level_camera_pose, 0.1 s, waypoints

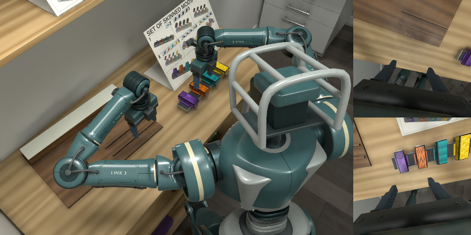R 78 906 864, 0 100 0, 62 0 79, 80. L -136 867 614, 0 100 -1, 62 1 78, 80. Base. Camera 1876, -2 80 60, 100 3 0
R519726466500600500562500579080 L466717404500600499562501578080 B500500500

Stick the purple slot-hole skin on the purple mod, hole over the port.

done
